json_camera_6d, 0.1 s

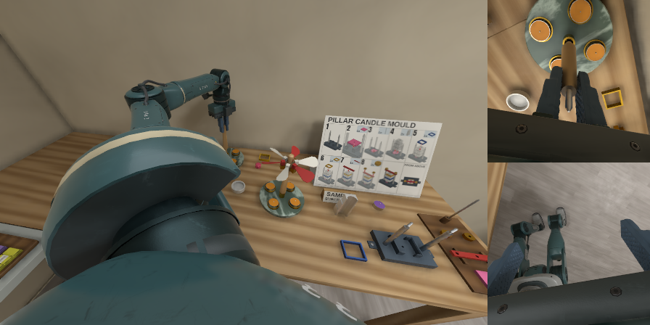R 480 151 -83, 0 76 65, 49 57 -66, 110. L -89 -153 745, 0 76 65, 71 -46 53, 16. Base. Head 61 41. Camera 1356, 0 -76 -65
{"right": {"position": [0.480, 0.151, -0.083], "rotation": [0.873, -0.318, 0.370, 0.488, 0.570, -0.661], "gripper": 0.110}, "left": {"position": [-0.089, -0.153, 0.745], "rotation": [-0.704, -0.462, 0.539, 0.710, -0.458, 0.534], "gripper": 0.016}, "base": [0.000, 0.000, 0.000], "head": [1.061, 0.711]}

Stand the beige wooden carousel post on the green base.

{"right": {"position": [0.480, 0.151, -0.083], "rotation": [0.873, -0.318, 0.370, 0.488, 0.570, -0.661], "gripper": 0.110}, "left": {"position": [-0.089, -0.152, 0.746], "rotation": [-0.704, -0.462, 0.540, 0.710, -0.459, 0.534], "gripper": 0.009}, "base": [0.000, 0.000, 0.000], "head": [1.060, 0.711]}
